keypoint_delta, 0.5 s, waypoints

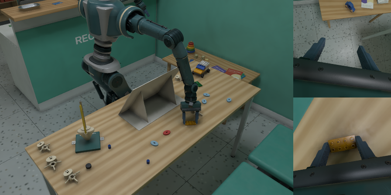R 258 989 1101, 3 94 -33, -100 0 -9, 63. L -2 702 2179, 49 85 19, 37 -1 -93, 78. Base. Camera 1006, 0 59 80, 100 0 0

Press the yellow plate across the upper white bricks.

R528431542509500526539500485 L500500500499499500499499500 B500500500
